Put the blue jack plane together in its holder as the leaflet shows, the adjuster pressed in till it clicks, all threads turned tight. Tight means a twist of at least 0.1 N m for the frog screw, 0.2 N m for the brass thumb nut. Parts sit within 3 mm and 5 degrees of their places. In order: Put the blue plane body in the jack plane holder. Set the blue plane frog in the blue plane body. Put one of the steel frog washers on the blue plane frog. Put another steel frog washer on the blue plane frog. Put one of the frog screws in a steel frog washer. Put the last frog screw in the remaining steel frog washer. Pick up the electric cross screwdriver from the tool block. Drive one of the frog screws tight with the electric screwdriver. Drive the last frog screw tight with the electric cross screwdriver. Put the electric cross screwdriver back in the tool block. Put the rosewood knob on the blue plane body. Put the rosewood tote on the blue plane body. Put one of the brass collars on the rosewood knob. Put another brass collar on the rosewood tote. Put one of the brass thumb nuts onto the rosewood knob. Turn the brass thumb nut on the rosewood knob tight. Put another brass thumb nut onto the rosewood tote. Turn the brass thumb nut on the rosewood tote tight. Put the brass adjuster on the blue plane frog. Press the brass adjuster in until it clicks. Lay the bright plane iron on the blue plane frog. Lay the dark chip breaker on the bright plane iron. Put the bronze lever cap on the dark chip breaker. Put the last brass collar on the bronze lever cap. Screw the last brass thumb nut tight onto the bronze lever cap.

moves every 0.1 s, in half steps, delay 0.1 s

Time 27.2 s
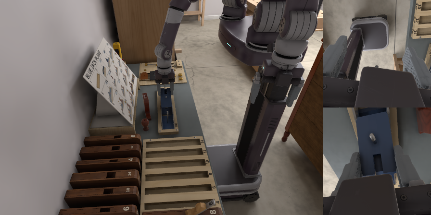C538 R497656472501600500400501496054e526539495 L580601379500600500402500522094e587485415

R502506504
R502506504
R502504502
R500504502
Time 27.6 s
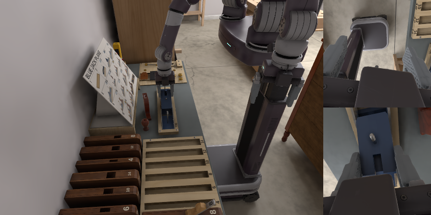C538 R497659472501600500400501496054e526542495 L580601379500600500402500522094e587485415

R500504502
R502504502
R502506502
R502506502
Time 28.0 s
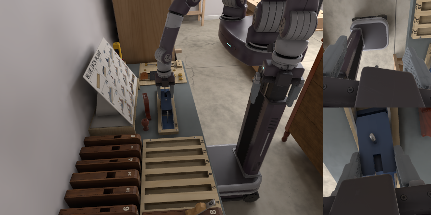C538 R497661472501600500400501496054e525544495 L580601379500600500402500522094e587485415

R502504502
R502504502
R502504502
R502504502
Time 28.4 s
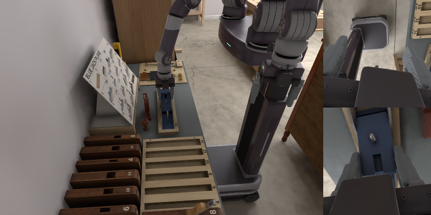C538 R497663472501600500400501496054e525545495 L580601379500600500402500522094e587485415

R502504502
R502504502
R502504502
R502506502
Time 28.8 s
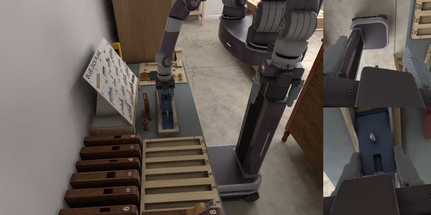C538 R497665472501600500400501496054e525547494 L580601379500600500402500522094e587485415

R500504502
R500502502500500500500
R502496502
hold
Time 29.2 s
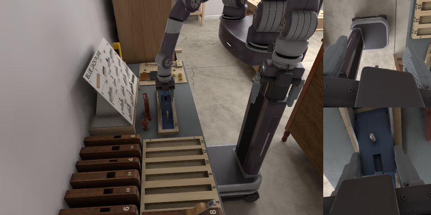C538 R497666472501600500400501496054e525549494 L580601379500600500402500522094e587485415

hold
hold
hold
hold
R500498502500500500510
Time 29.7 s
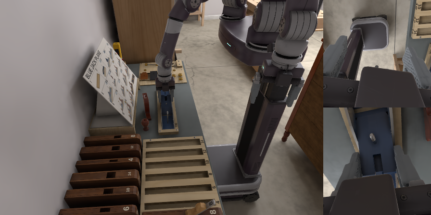C538 R497666472501600500400501496054e525548494 L580601379500600500402500522094e587485415

R500498502500500500507
hold
hold
R504496504
